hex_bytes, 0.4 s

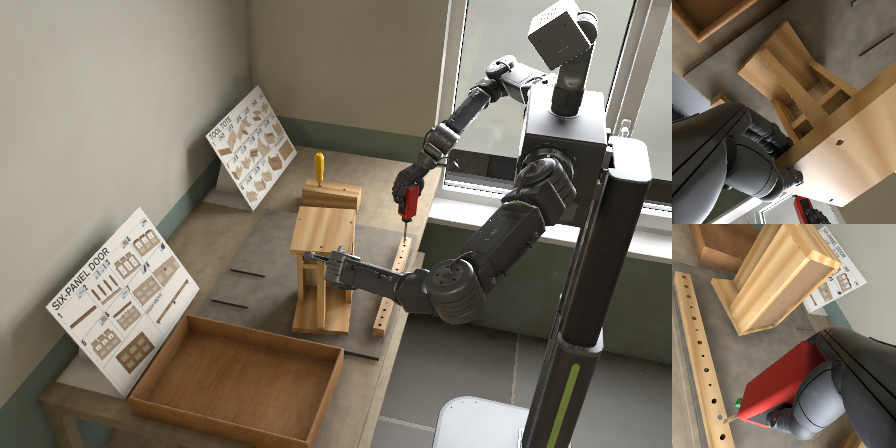R 228 1083 1622, -1 100 -1, -92 -2 -38, 36, tips 6 16 103, 15 62 105, 4 66 106, -13 58 102, -24 60 92. L 28 1029 1304, 8 0 100, 0 -100 0, 9, tips 13 -27 104, 20 -49 106, 6 -49 105, -9 -36 47, -18 -35 42. Base. Camera 2134, 1 58 81, 100 -2 0

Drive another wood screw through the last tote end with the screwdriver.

800800800800800800BD3800800800800800800800800800800800800800800800800800800800800800FFF800800800800800800800800800800800800800800800800800800
